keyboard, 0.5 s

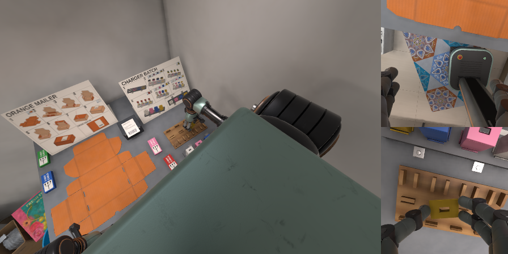R 7 715 429, -1 100 0, -61 0 -79, 39, tips 0 -28 145, 12 27 146, -12 28 147. L -332 676 -110, 0 100 0, 72 0 69, 126, tips 0 75 145, 12 -74 147, -12 -74 147. Base. Camera 817, 0 86 50, 100 0 0

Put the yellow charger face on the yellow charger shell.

R> x15 B -5 2 -5.2
